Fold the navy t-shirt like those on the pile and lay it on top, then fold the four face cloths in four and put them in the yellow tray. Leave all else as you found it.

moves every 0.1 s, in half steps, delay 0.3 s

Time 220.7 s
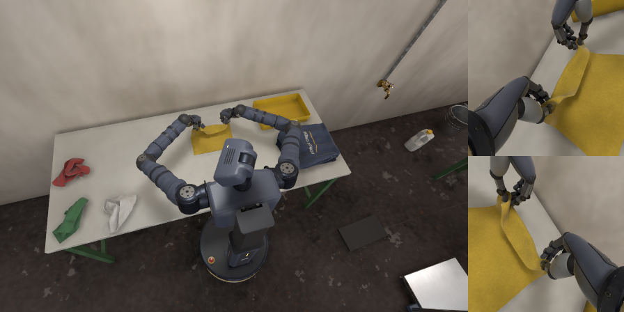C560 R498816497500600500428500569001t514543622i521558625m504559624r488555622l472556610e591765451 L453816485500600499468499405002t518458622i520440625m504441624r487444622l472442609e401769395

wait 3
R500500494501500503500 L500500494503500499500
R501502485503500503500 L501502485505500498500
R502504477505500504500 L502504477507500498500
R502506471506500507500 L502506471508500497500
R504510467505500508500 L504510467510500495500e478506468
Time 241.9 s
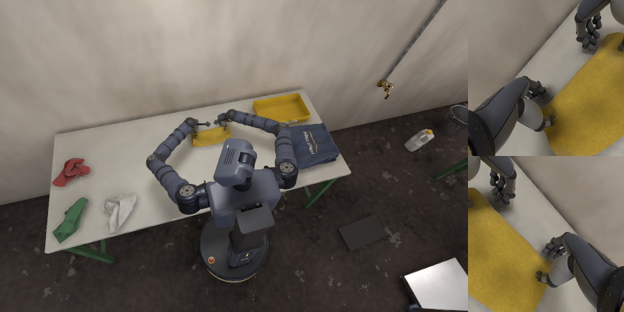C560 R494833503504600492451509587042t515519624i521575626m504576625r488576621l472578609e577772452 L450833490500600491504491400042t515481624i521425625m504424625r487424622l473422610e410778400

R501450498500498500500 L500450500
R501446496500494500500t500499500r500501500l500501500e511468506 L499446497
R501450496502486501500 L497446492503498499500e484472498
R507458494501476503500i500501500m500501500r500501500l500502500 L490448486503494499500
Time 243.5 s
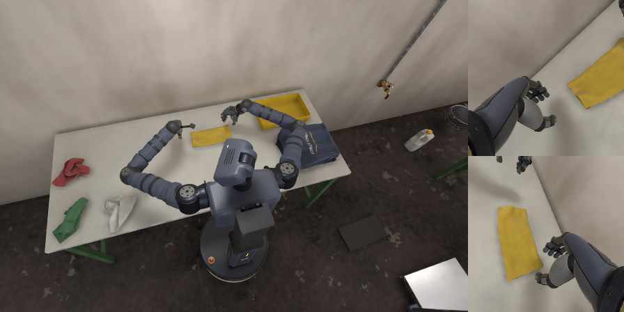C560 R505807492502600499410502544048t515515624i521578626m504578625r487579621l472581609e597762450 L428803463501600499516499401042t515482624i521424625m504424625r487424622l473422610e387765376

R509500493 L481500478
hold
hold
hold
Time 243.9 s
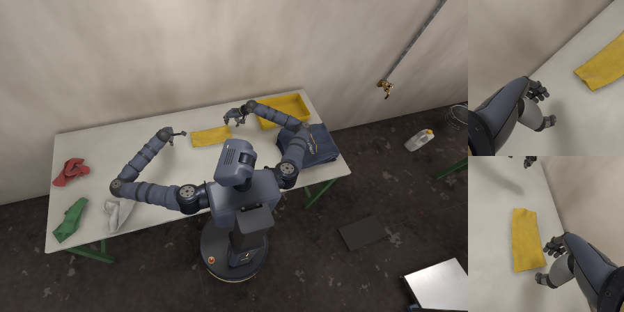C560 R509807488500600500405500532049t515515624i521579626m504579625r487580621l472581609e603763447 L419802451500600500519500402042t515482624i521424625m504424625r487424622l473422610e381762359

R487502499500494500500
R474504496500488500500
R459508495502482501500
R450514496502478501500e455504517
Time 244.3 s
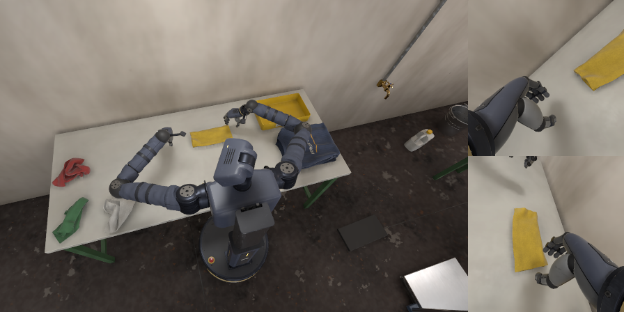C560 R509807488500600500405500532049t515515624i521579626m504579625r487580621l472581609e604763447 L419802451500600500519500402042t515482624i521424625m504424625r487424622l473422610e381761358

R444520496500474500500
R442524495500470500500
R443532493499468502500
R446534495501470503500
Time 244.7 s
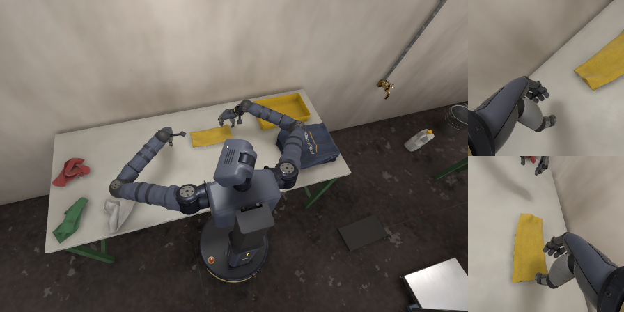C560 R499809487500600500402500517049t515515624i521579626m504579625r487580621l472581609e596764450 L419802451500600500519500402042t515482624i521424625m504424625r487424622l473422610e381761358

R453536495501470503500
R457540494502470501500
R461544496500476500500
R465546495499482502500
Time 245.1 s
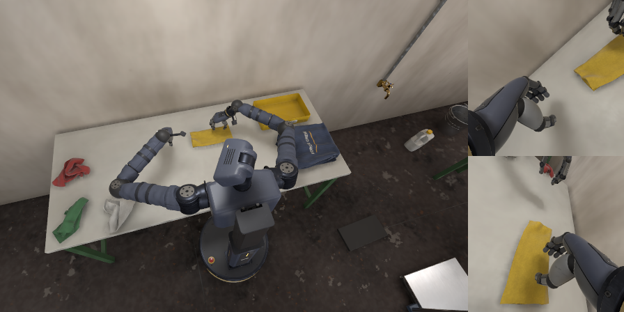C560 R487816486499600500400499494049t515515624i521579626m504579625r487580621l472581609e583768452 L419802451500600500519500402042t515482624i521424625m504424625r487424622l473422610e381762358

R472548496501486503500
R478548496501490503500
R484540498
R490530498499498502500
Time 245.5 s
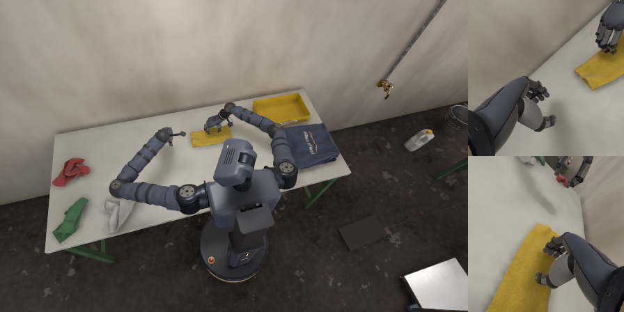C560 R479826485498600499403498477049t515515624i521579626m504579625r487580621l472581609e570774452 L419802451500600500519500402042t515482624i521424625m504424625r487424622l473422610e381762358

R496514499
R500504500e499494502
hold
hold
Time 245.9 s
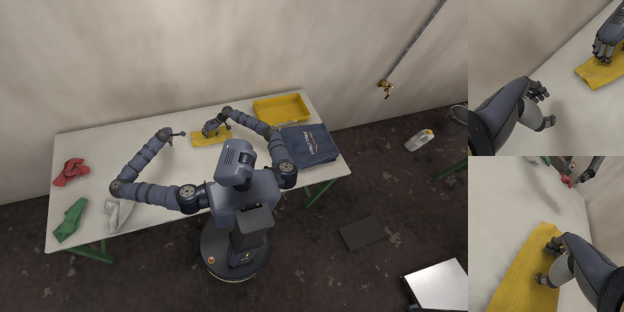C560 R476834484497600499404497473049t515515624i521579626m504579625r487580621l472581609e564779450 L419802451500600500519500402042t515482624i521424625m504424625r487424622l473422610e381762358

hold
hold
R501504498
R501506498
R500506500
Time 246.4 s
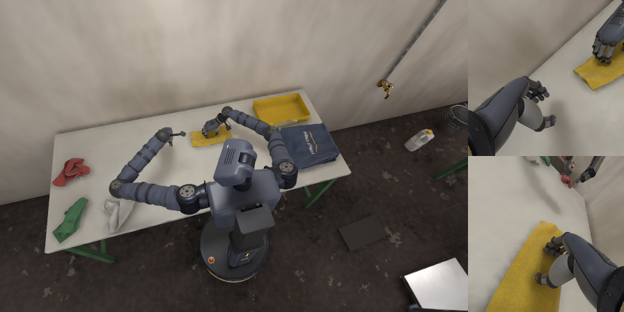C560 R476834484497600499404497473050t515515624i521579626m504579625r487580621l472581609e564778450 L419802451500600500519500402042t515482624i521424625m504424625r487424622l473422610e381761358

R500508500
hold
R500506500
hold
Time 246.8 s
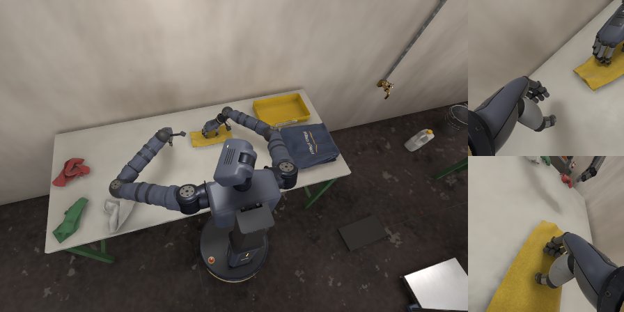C560 R476835484497600499404497473050t515514624i521579626m504579625r487580621l472581609e564778450 L419802451500600500519500402042t515482624i521424625m504424625r487424622l473422610e381761358

R500508500i500501500
hold
Ri500501499m500501500
R500508500500498500500
Rr500496500l501497500
Rt500507500i500496500m500498500r500494500l501495500
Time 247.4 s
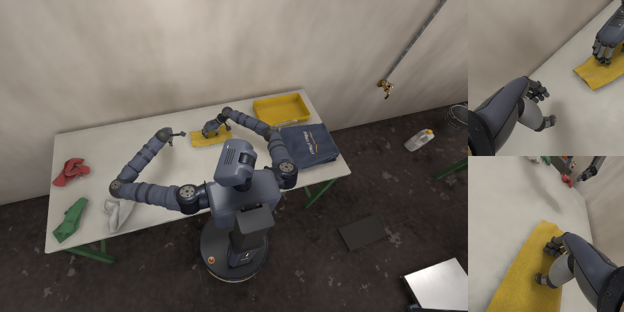C560 R476835484497600499404497473050t515514624i521579626m504579625r487580621l472581609e564779450 L419802451500600500519500402042t515482624i521424625m504424625r487424622l473422610e381761358

Rt501514498i500493500m500496499
Rt501518497i500491499m500495499
Rt501517497i500491499m500495499r500497500l500497500
Rt501512498i500492499m500495500r500496500l500496500
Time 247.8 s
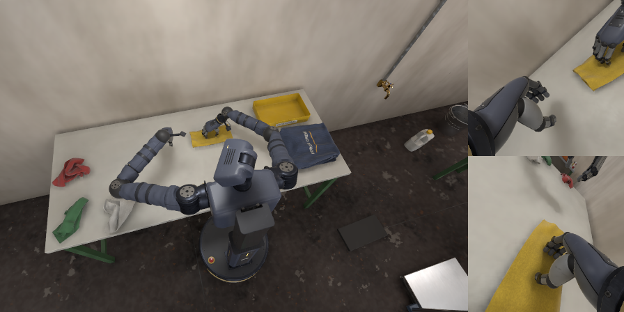C560 R475835484497600500404497472047t515516624i521578625m504579625r487576621l473578609e564779450 L419802451500600500519500402042t515482624i521424625m504424625r487424622l473422610e381761358

R501506498i500493500m500495500r500495500l500495500
Rt500506499i500494499m500495500r500495500l500495500
R503508499t500503500i500496500m500496500r500495500l500495500
Rt499499501r500495500l500495500
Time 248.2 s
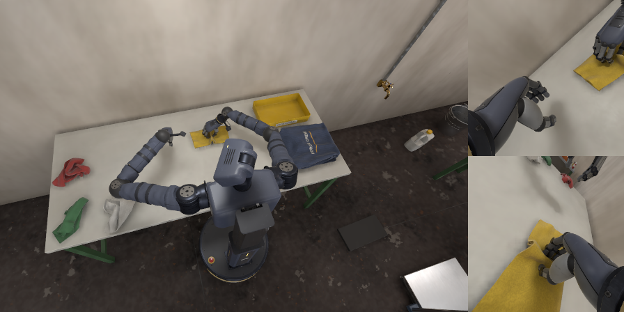C560 R475836484497600500404497472022t516534622i521569624m504572624r487571621l473573609e564779450 L419802451500600500519500402042t515482624i521424625m504424625r487424622l473422610e381761358

Rt499496502i500499501m500499501
R502508501t499495502m500499501r500497500l500497500
R502510501
Rt499495501i500501500r500500501l500500501
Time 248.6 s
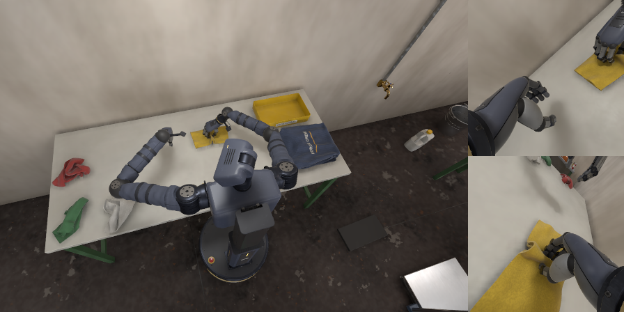C560 R475836484496600500404496472016t516535622i521565624m504568624r487565621l473567609e564779450 L419802451500600500519500402042t515482624i521424625m504424625r487424622l473422610e381761358

Rt499494502i500501501m500498501r500502500l500503500
Rt500499500i500499500m500500501r500498500l500499500 L499500502
Rt500504500i500497500m500499500
Rt500508498i500495499m500498499r500497500l500497500
Rl500498500
Rt501512496i500493498m500497499r500498500l500498500
Ri500493498
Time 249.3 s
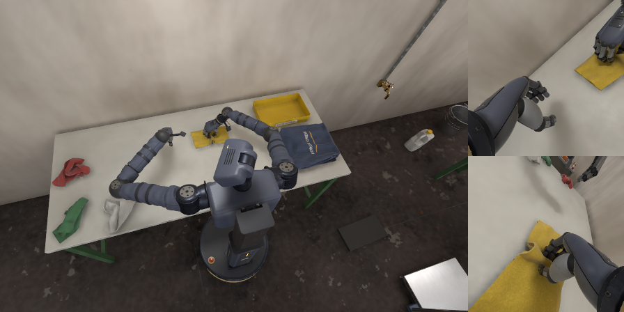C560 R475836484496600500404496472017t516534623i521564625m504566625r487563622l472565609e564779450 L419802451500600500519500402042t515482624i521424625m504424625r487424622l473422610e381761358

Rm500497500
hold
hold
Rt501509497i500493498m500497499r500499500l500499500
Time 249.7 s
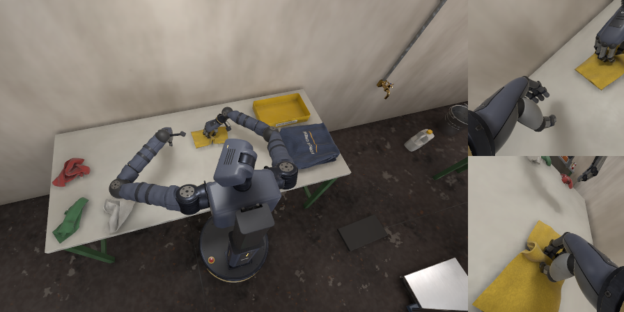C560 R475836484496600500404496472010t516539622i521563625m504565624r487561622l472563609e564779450 L419802451500600500519500402042t515482624i521424625m504424625r487424622l473422610e381761358

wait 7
R502498501
R503494499
R503486499i499493498r500499500
R503472499i499493498
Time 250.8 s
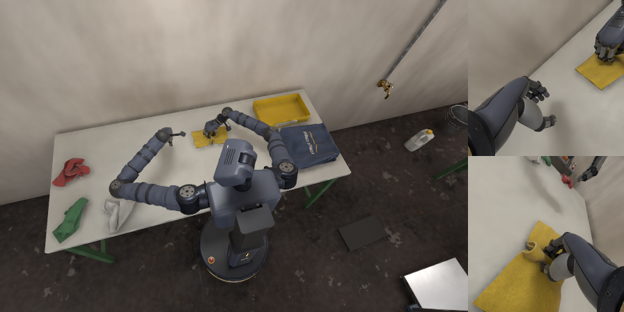C560 R475836484496600500404496472009t516539622i521563625m504564624r487560622l472562609e564779450 L419802451500600500519500402042t515482624i521424625m504424625r487424622l473422610e381761358

R503462499
R500458500501500498500
R500456500i500493498
R498458499
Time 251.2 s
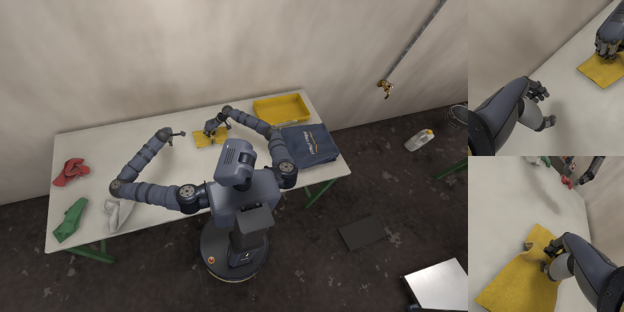C560 R476831484497600499404497472008t516540622i521562625m504564624r487560622l472562609e565777451 L419802451500600500519500402042t515482624i521424625m504424625r487424622l473422610e381761358

R500458500
R501458498499500497500
R500456500e502470507
R498458499501500498500
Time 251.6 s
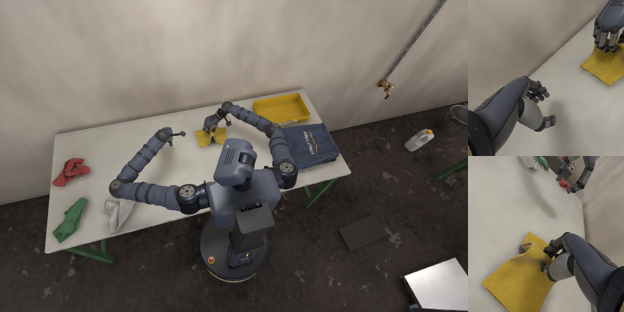C560 R476822484498600500404498472008t516540622i521562625m504564624r487560622l472562609e566773452 L419802451500600500519500402042t515482624i521424625m504424625r487424622l473422610e381761358

R500458500
R500458500
R502458501499500497500
R500458500
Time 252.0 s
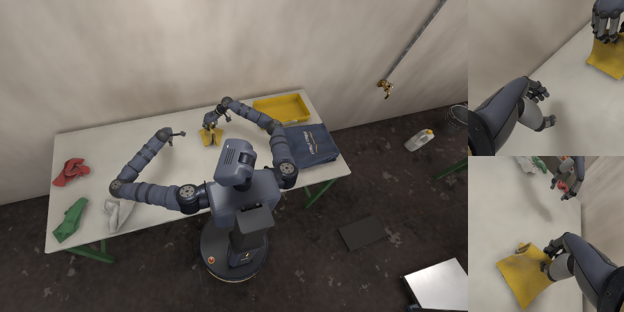C560 R476813484499600500404499472008t516540622i521562625m504564624r487560622l472562609e566768454 L419802451500600500519500402042t515482624i521424625m504424625r487424622l473422610e381762358

R498460499m500497499
R501466498
R500472500l500499500
R500482500501500498500
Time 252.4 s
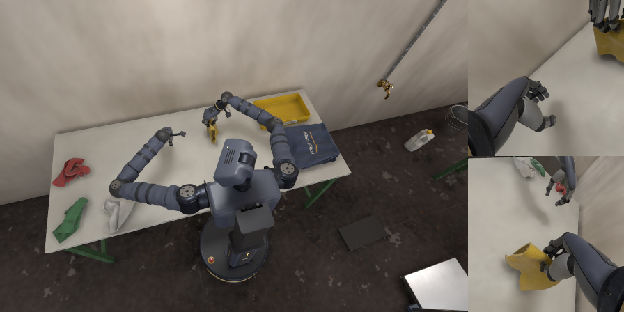C560 R476804484500600500404500472008t516540622i521562625m504564624r487560622l472562609e566763454 L419802451500600500519500402042t515482624i521424625m504424625r487424622l473422610e381761358

R500492500
hold
R500498500
hold
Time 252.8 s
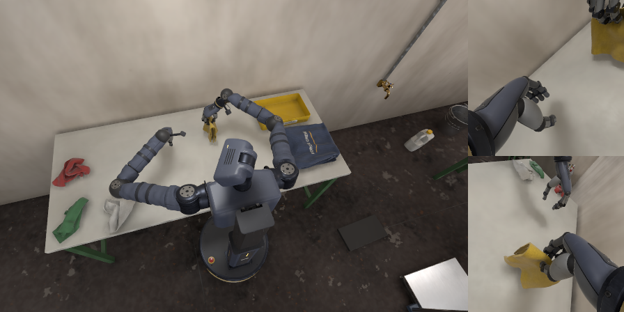C560 R476799484501600500404501472008t516540622i521562625m504564624r487560622l472561609e565760455 L419802451500600500519500402042t515482624i521424625m504424625r487424622l473422610e381761358

Rt501509497
hold
hold
Ri499493498r500499500
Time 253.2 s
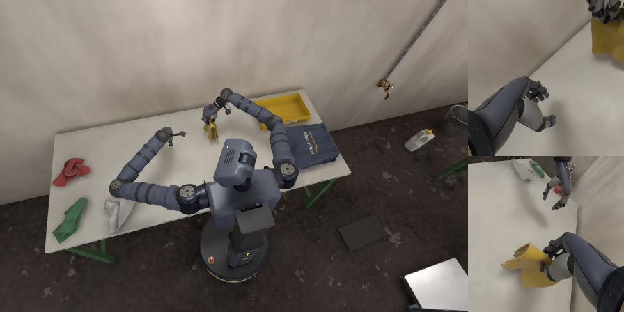C560 R476798484501600500404501472008t516540622i521561625m504564624r487560622l472561609e565760455 L419802451500600500519500402042t515482624i521424625m504424625r487424622l473422610e381761358

hold
hold
Ri500492498
hold
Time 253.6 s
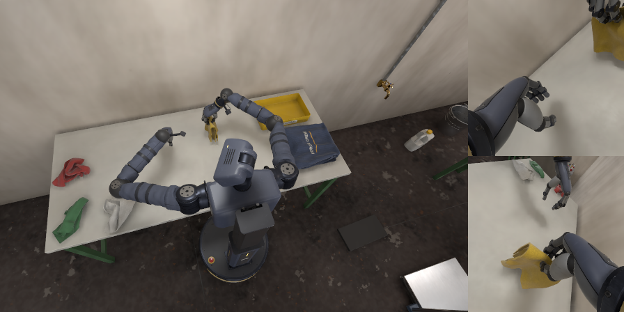C560 R476798484501600500404501472008t516540622i521562625m504564624r487559622l472561609e565760455 L419802451500600500519500402042t515482624i521424625m504424625r487424622l473422610e381761358

Rm500497500
hold
Rt501510497m500496499r500499500l500499500
hold
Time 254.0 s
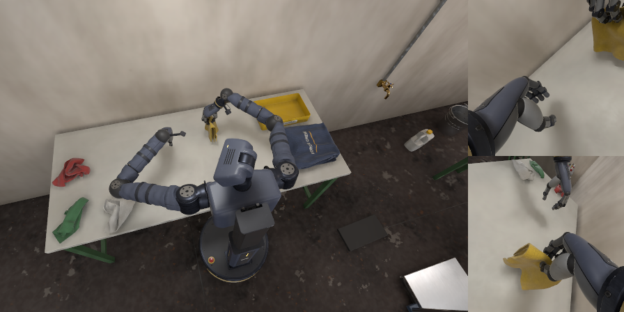C560 R476798484501600500404501472008t516540622i521561625m504564624r487559622l472561609e565760455 L419802451500600500519500402042t515482624i521424625m504424625r487424622l473422610e381761358

hold
Ri500491497m501496499r500499500l500499500
Rt501510496
hold
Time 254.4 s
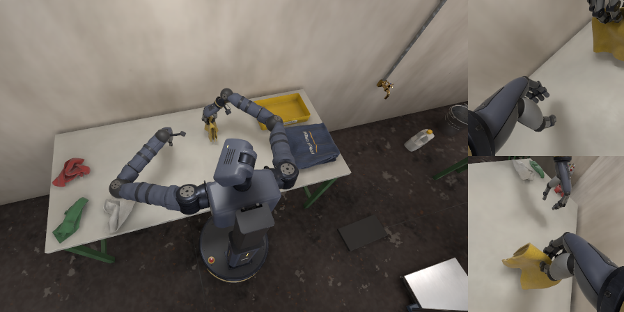C560 R476798484501600500404501472007t516540622i521561625m504563625r487558622l472560609e565760455 L419802451500600500519500402042t515482624i521424625m504424625r487424622l473422610e381761358

Rt501511496i499491497
hold
hold
hold
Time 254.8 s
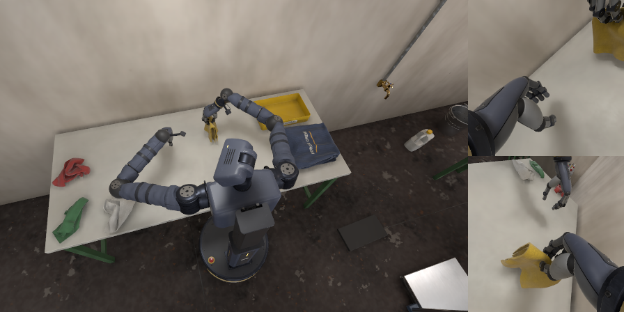C560 R476798484501600500404501472007t516540622i522561625m504563625r487558622l472559609e565760455 L419802451500600500519500402042t515482624i521424625m504424625r487424622l473422610e381761358

hold
hold
hold
hold
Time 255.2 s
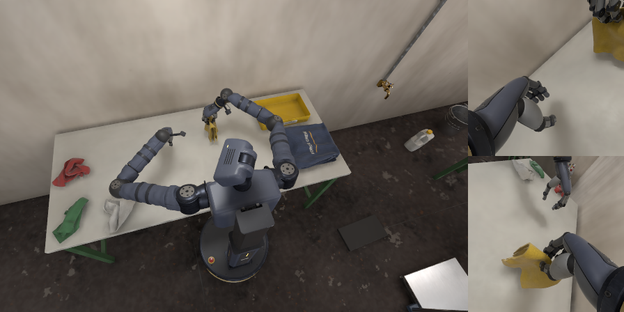C560 R476798484501600500404501472007t516540622i521561625m504563625r487558622l472559609e565760455 L419802451500600500519500402042t515482624i521424625m504424625r487424622l473422610e381761358

hold
hold
hold
hold
R509492504502504501500
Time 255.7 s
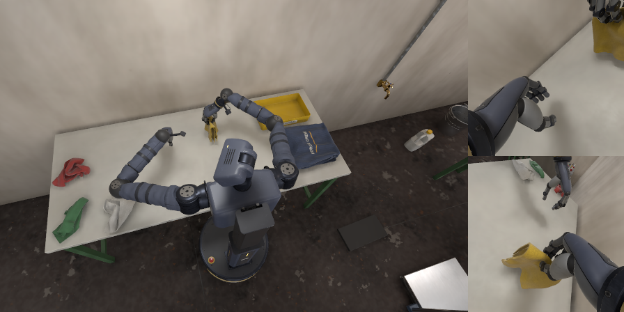C560 R476798484501600500404501472007t516540622i521561625m504563625r487558622l472559609e565760455 L419802451500600500519500402042t515482624i521424625m504424625r487424622l473422610e381761358

R519484507502510501500
R527472513504516501500
R537466516504520501500e544476502
R543462521504522501500
R546462524506524502500
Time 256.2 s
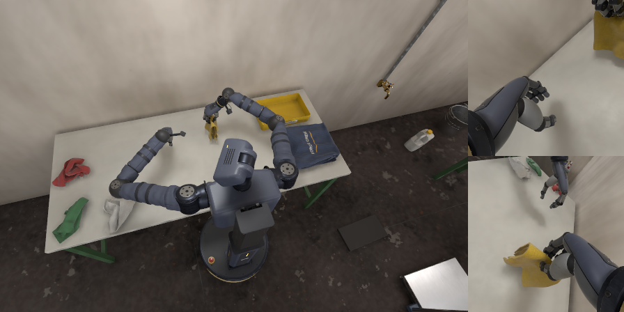C560 R478796485501600501403501477007t516540622i521561625m504563625r487558622l472559609e568759455 L418802451500600500519500402042t515482624i521424625m504424625r487424622l473422610e381761358

R548466525506526502500r500499500
R548470525506526502500
R548478527504526501500
R550486527504526501500
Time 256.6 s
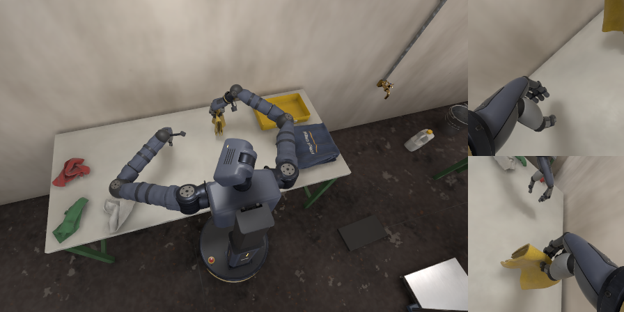C560 R488788490500600505400500495007t515540622i521561625m505563625r487558622l472559609e578755455 L419802451500600500519500402042t515482624i521424625m504424625r487424622l473422610e381761358

R549490529504526500500
R549490529504526500500e540484490
R549490529504526501500
R550490532504526501500m500495498
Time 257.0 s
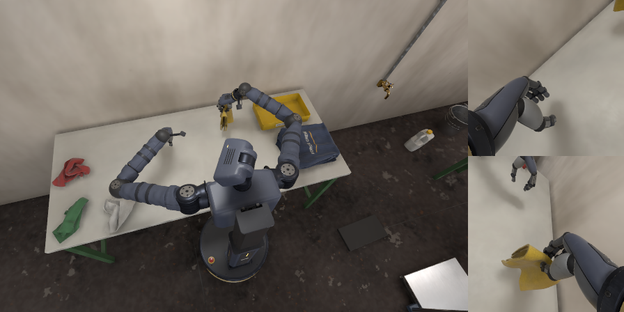C560 R499784496500600508401499515007t514540622i521561625m505563625r487557622l472559609e589752453 L419802451500600500519500402042t515482624i521424625m504424625r487424622l473422610e381761358

R550492532504524501500
R549494534504526501500
R549494534504526501500
R549494534504526500500
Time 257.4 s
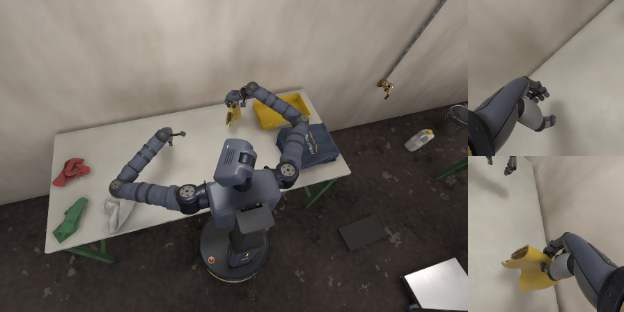C560 R509782503501599511406498534007t513540622i521561625m505563625r487557622l472559609e597750451 L419802451500600500519500402042t515482624i521424625m504424625r487424622l473422610e381761358

R551494534504526500500
R551494534504526501500
R552496537504526501500l500499500
R552496537504526500500e519494490
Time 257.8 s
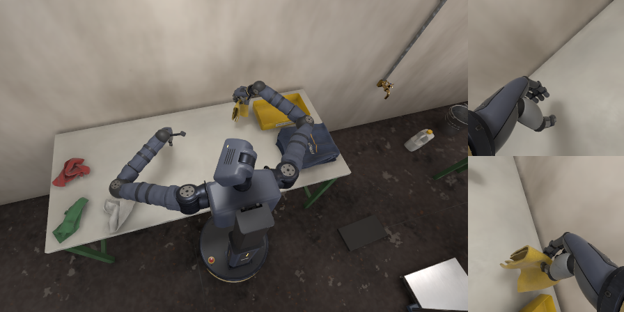C560 R520781511503599513414496552007t513540622i521561625m505563625r487557622l472559609e603750448 L419802451500600500519500402042t515482624i521424625m504424625r487424622l473422610e381761358

R555498536504526500500e519492490
R555498536504526501500e516494491
R557500537504526501500e516500491
R557498537506526500500e514498492
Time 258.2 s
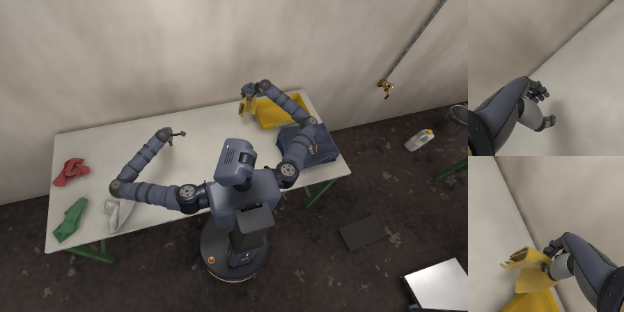C560 R532780519505599515426493567007t513540622i521560625m505563625r487557622l472558609e607749446 L419802451500600500519500402042t515482624i521424625m504424625r487424622l473422610e381761358

R557500537504524500500
R561502536504522501500
R562502539504522501500
R564504539504524500500
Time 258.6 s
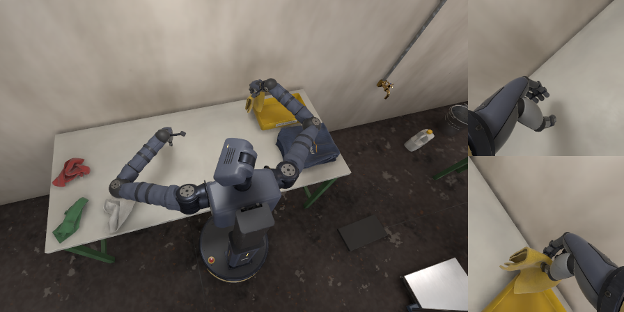C560 R545780527508598517441490580007t513540622i521560625m505563625r487557622l472558609e611748444 L419802451500600500519500402042t515482624i521424625m504424625r487424622l473422610e381761358

R564506539504524500500
R565506537504522500500
R561504536503520499500
R554504533502518501500e497494501 Le500502500
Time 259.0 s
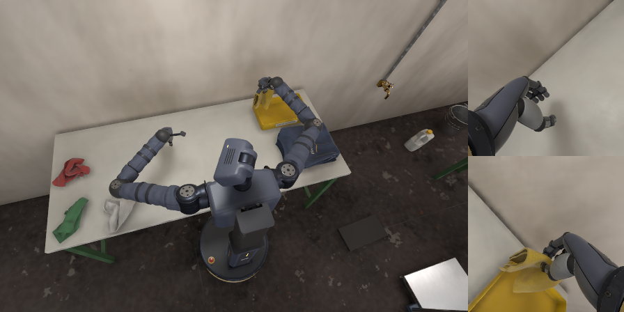C560 R559780536510598518456488589007t513540622i521560625m505563625r487557622l472558609e613749443 L419802451500600500519500402042t515482624i521424625m504424625r487424622l473422610e381761358

R541504526502514501500
R530502518503510499500
R516502508503506499500
hold
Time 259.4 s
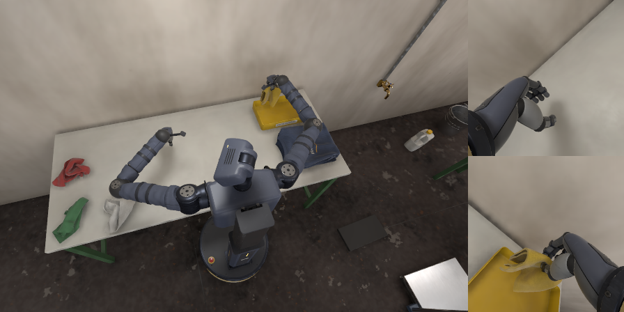C560 R572782544512598518469487594006t513540622i521560625m505563625r487557622l472558609e613749443 L419802451500600500519500402042t515482624i521424625m504424625r487424622l473422610e381761358

hold
hold
hold
hold
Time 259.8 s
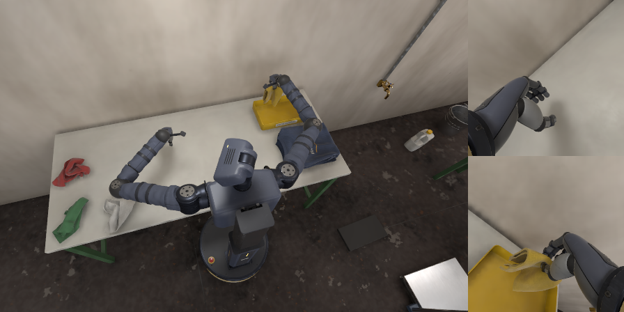C560 R575782545513597519472486595006t513540622i521560625m505563625r487557622l472558609e612749443 L419802451500600500519500402042t515482624i521424625m504424625r487424622l473422610e381761358

hold
hold
hold
hold
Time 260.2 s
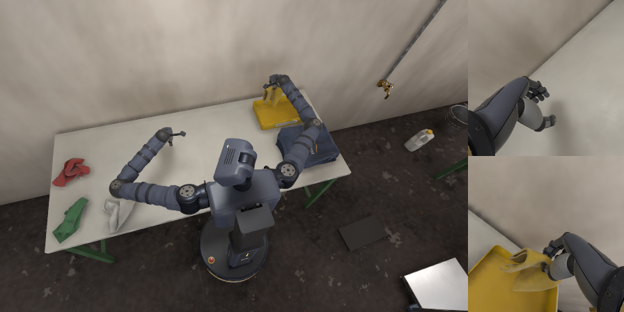C560 R575782545513597519472486595006t513540622i521560625m505563625r487557622l472558609e612749443 L419802451500600500519500402042t515482624i521424625m504424625r487424622l473422610e381761358

hold
hold
hold
hold
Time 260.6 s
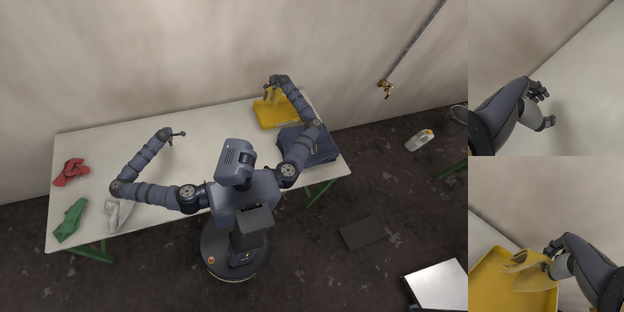C560 R575782545513597519472486595006t513540622i521560625m505563625r487557622l472558609e612749443 L419802451500600500519500402042t515482624i521424625m504424625r487424622l473422610e381761358

hold
hold
hold
hold
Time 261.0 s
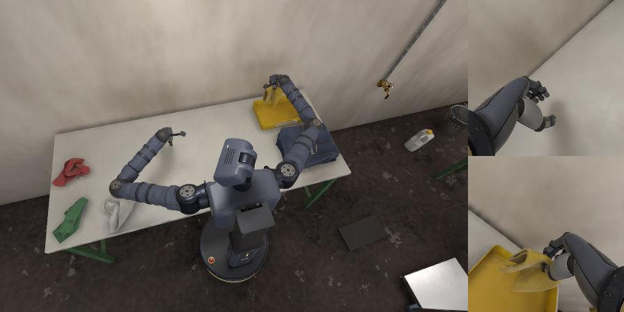C560 R575782545513597519472486595006t513540622i521560625m505563625r487557622l472558609e612749443 L419802451500600500519500402042t515482624i521424625m504424625r487424622l473422610e381761358

hold
hold
hold
hold
R498504499504500501500
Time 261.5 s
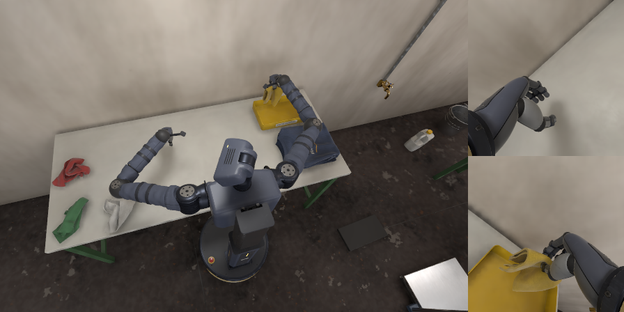C560 R575782545513597519472486595006t513540622i521560625m505563625r487557622l472558609e612749443 L419802451500600500519500402042t515482624i521424625m504424625r487424622l473422610e381761358

R496510499509500504500
R495518496513500505500
R496522494517500506500
R496528494522500509500
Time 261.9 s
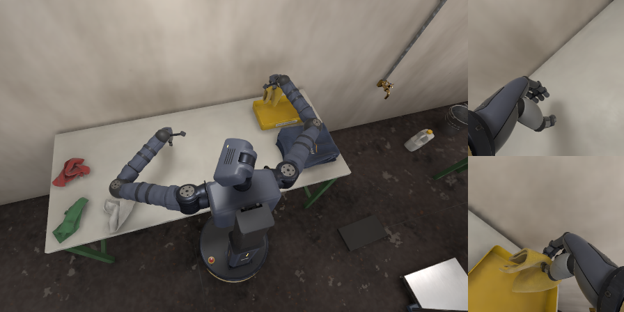C560 R574782545513597520472485595006t513540622i521560625m505563625r487557622l472558609e613749443 L419802451500600500519500402042t515482624i521424625m504424625r487424622l473422610e381761358

R493530495524500509500
R494530493524500509500
R496530494524498509500
R496532494524498509500
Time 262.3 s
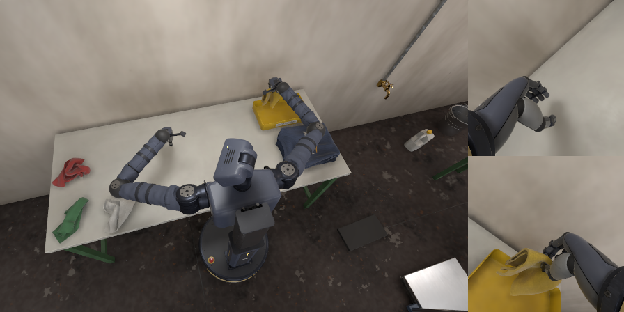C560 R573787545508594532473471592006t513540622i521560625m505563625r487557622l472558609e618754439 L419802451500600500519500402042t515482624i521424625m504424625r487424622l473422610e381761358

R498534495522500509500
R497532497520498510500
R500532496516498508500
R501532492
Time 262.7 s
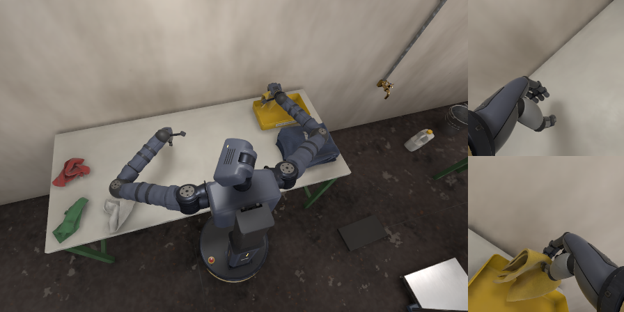C560 R572794544502587549475453585006t513541622i521560625m505563625r487557622l472558609e623760434 L419802451500600500519500402042t515482624i521424625m504424625r487424622l473422610e381761358

R504532489504500501500
R505530487504500501500
R506530485501498503500
R505528482495498502500
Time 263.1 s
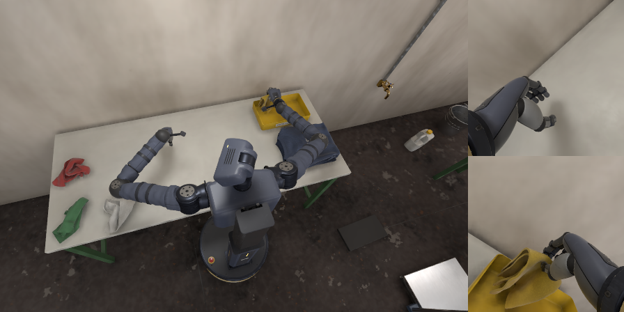C560 R571801544497581558477443579006t513541622i521560625m505563625r487557622l472558609e625767431 L419802451500600500519500402042t515482624i521424625m504424625r487424622l473422610e381761358

R506526483491498501500
R506526483488498498500
R505526482485498499500e506482500
R505524481485500499500
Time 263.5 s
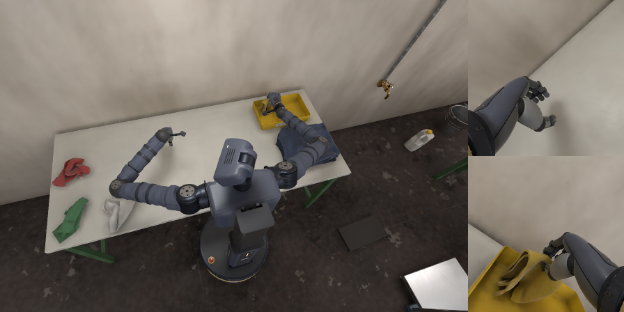C560 R572807540495581558477443579006t513541622i521560625m505563625r487557622l472558609e627770428 L419802451500600500519500402042t515482624i521424625m504424625r487424622l473422610e381761358

R507522481487500499500
R508520479487498499500
R505518481487498499500
R504514484492498499500
